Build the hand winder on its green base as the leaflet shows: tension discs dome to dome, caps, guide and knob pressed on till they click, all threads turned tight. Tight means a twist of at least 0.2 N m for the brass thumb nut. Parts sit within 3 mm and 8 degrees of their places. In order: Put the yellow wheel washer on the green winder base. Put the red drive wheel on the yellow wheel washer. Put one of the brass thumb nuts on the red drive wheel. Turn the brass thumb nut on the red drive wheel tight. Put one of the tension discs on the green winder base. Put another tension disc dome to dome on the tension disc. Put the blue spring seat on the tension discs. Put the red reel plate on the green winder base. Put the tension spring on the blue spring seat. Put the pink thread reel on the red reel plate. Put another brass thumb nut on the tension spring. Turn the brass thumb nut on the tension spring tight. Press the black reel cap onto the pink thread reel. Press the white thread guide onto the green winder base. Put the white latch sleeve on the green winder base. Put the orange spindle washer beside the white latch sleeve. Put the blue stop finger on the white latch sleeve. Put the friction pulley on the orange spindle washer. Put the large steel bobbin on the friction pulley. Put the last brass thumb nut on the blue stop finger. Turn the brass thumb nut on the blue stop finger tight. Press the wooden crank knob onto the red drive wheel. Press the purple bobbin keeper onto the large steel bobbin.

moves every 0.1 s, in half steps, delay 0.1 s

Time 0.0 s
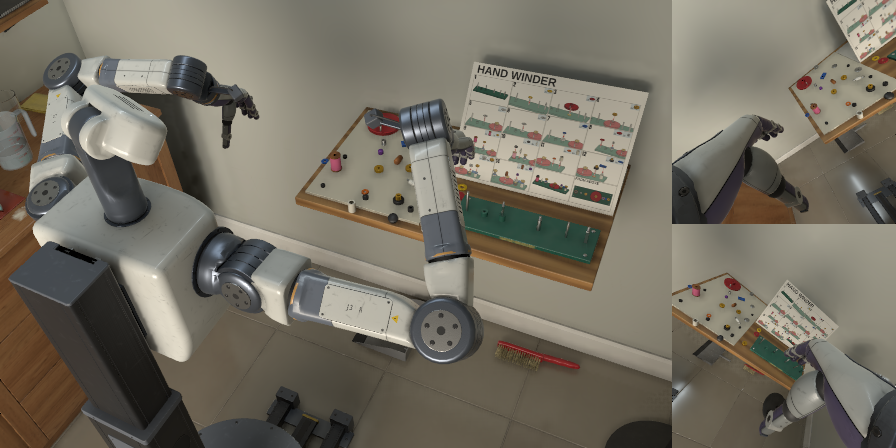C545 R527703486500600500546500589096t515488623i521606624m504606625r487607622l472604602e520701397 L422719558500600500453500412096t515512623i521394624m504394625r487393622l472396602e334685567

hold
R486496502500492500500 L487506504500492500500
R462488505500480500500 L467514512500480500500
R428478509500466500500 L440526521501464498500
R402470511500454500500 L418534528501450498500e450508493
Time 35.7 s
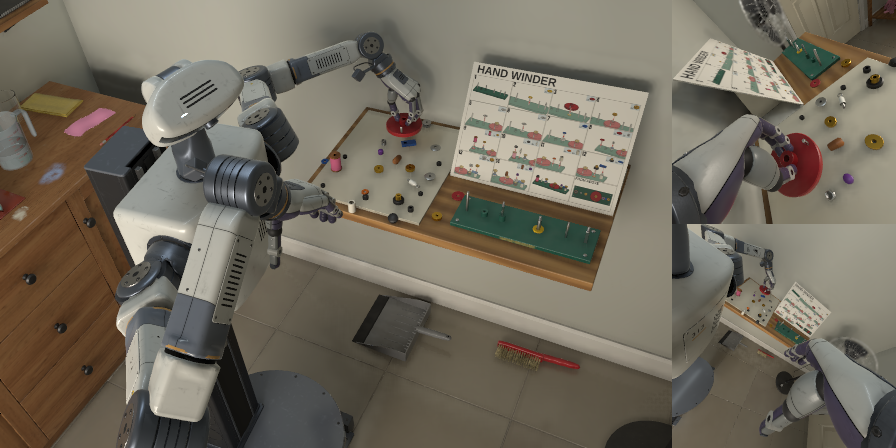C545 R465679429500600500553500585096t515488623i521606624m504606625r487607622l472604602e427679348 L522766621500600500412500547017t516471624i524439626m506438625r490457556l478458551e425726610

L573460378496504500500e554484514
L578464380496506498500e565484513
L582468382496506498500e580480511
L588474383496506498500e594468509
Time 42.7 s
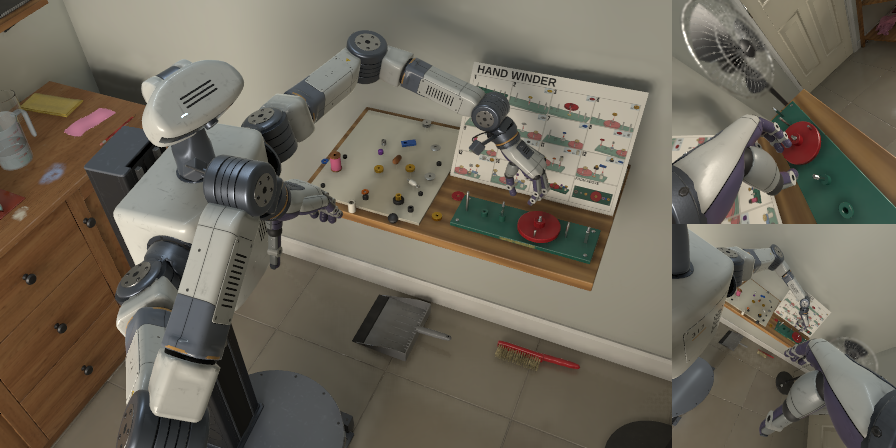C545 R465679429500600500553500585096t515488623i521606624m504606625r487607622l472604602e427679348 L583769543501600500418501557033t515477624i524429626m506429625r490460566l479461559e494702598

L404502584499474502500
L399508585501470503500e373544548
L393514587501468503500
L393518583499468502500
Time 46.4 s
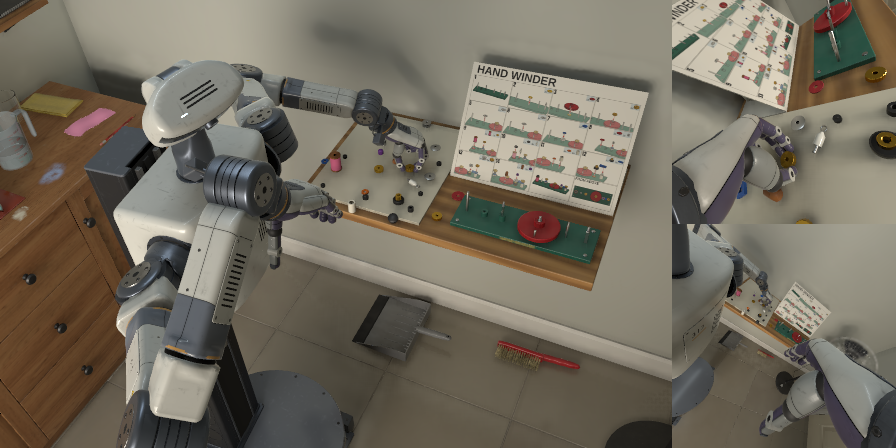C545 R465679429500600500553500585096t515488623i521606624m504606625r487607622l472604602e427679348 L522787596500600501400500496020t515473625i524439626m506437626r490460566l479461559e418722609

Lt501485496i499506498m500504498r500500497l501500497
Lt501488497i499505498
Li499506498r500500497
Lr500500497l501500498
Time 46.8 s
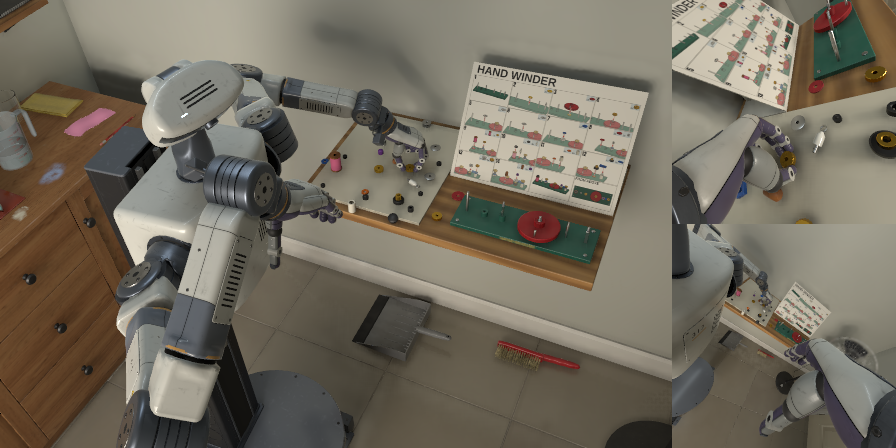C545 R465679429500600500553500585096t515488623i521606624m504606625r487607622l472604602e427679348 L522788596500600501400500496018t515471624i524439626m507437625r490460564l479461557e418722609

Ll500500498
Lr500500497l500500498
Lr500500497l500500498
L500498500
L500488500r500499498l500499498
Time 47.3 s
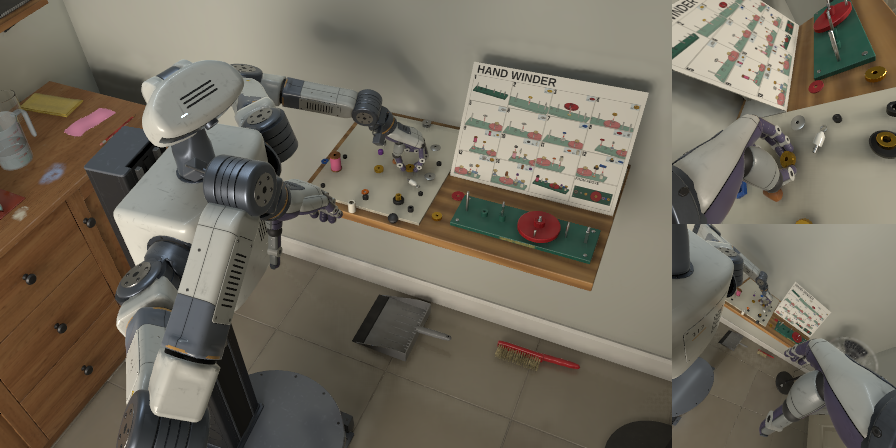C545 R465679429500600500553500585096t515488623i521606624m504606625r487607622l472604602e427679348 L522788596500600501400500496018t515471624i524439625m507437625r490460560l479461554e418722609

L504476497
L522466484500492500500e518506505
L542460465500482500500r500499499l500499499e545518509
L569456448500472500500e580522516
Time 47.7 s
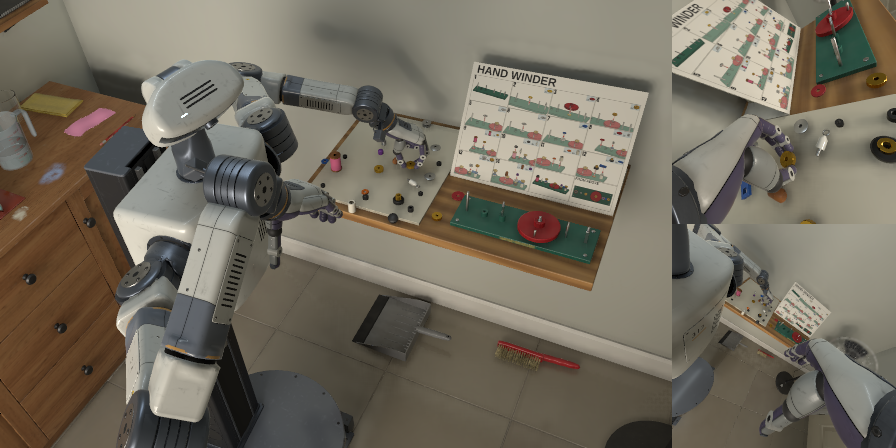C545 R465679429500600500553500585096t515488623i521606624m504606625r487607622l472604602e427679348 L524783594500600501400500492018t515471624i524439625m507437625r490459558l479460552e421723610

L585456433500466500500e613506521
L600456423501462498500t502488497i498507498m499506498r499499499l500499499e648488519
L606456415501460498500t502486496i498508498m499507497
L609456414501458498500r499499499e693418495
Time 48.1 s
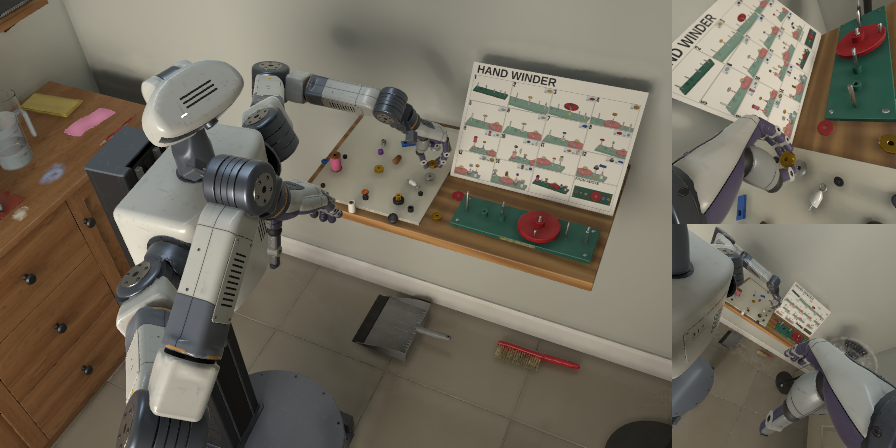C545 R465679429500600500553500585096t515488623i521606624m504606625r487607622l472604602e427679348 L539775583501600501404501473018t515471624i524439625m506437625r490459557l478459551e440724613

L610462410501456498500r500499499e700398471
L610472403501458498500e697400443
L610478401501458498500e686416415
L610486398501458498500e670430393
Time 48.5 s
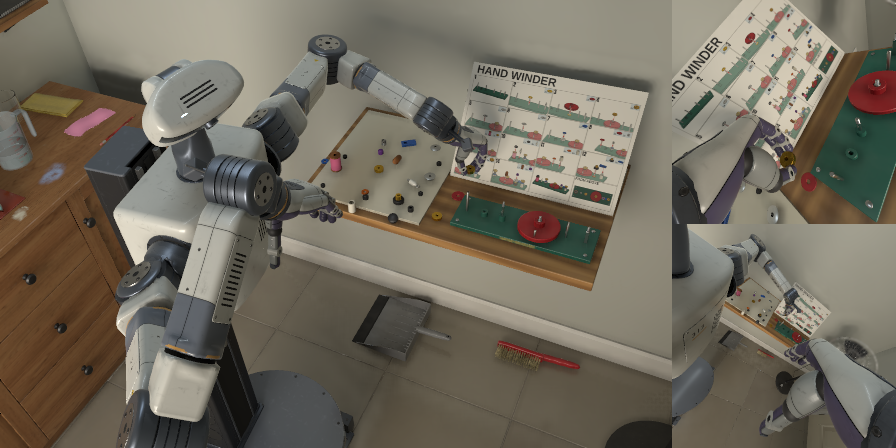C545 R465679429500600500553500585096t515488623i521606624m504606625r487607622l472604602e427679348 L560768566501600502415502447018t515471624i524439626m506438625r490457556l478458551e477707608

L602496399501458498500e649446378
L595506405501460498500
L585514411501462498500
L568526422501466498500
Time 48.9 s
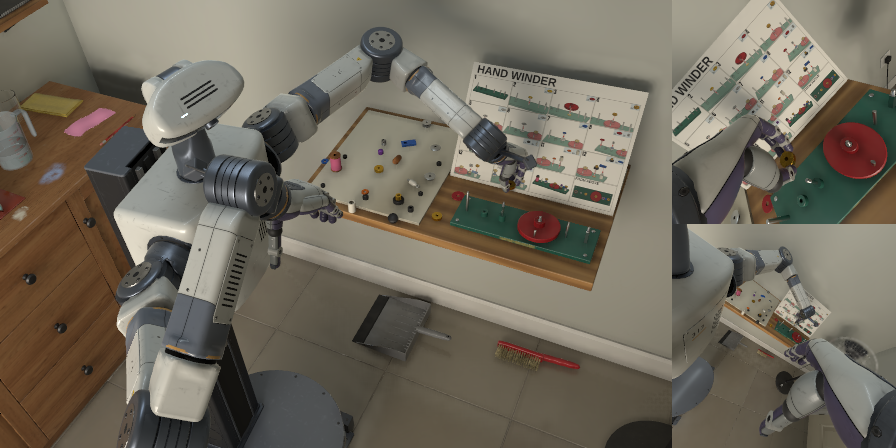C545 R465679429500600500553500585096t515488623i521606624m504606625r487607622l472604602e427679348 L581767546502600502434503425018t515471624i524439626m506438625r490457556l478458551e508696585

L555530436501470498500
L536528455501478498500
L523522471501486498500
L511512488t500486496
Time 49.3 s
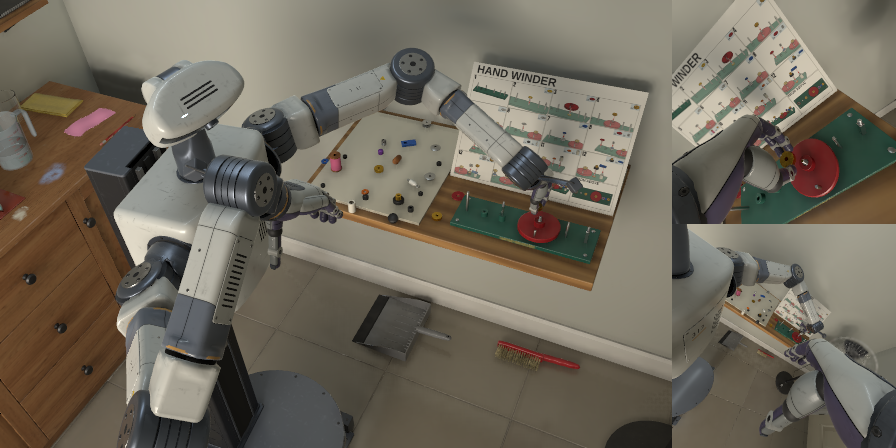C545 R465679429500600500553500585096t515488623i521606624m504606625r487607622l472604602e427679348 L592772533501600503451504413018t515471624i524439626m506438625r490457556l478458551e521698564

hold
hold
hold
Lt501491498i499506498m500504499
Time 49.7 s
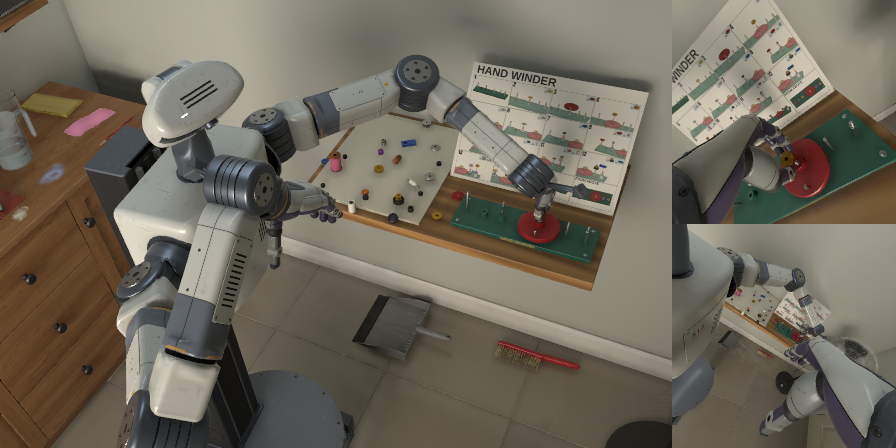C545 R465679429500600500553500585096t515488623i521606624m504606625r487607622l472604602e427679348 L594774531502600504454504412018t514471624i524439626m506438625r490457556l478458551e523699560

hold
hold
L502500501497500501500t501490498
L505500503494500504500
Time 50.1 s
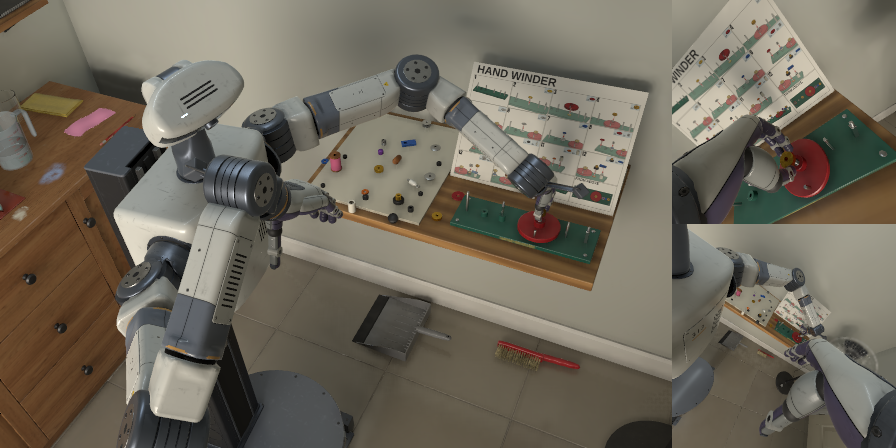C545 R465679429500600500553500585096t515488623i521606624m504606625r487607622l472604602e427679348 L594774531502600504453504412018t514472624i524439626m506438625r490457556l478458551e523699561

L505502503494500504500
L502504501496500503500
L500506500
L500508500
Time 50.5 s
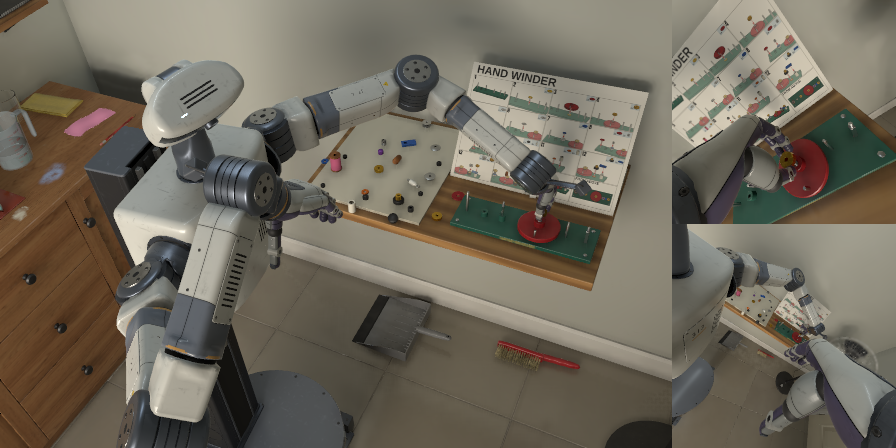C545 R465679429500600500553500585096t515488623i521606624m504606625r487607622l472604602e427679348 L594774531500600500453500412018t514472624i524439626m506438625r490457556l478458551e522700561

L500508500e503498495
L500508500
L500506500
L500506500
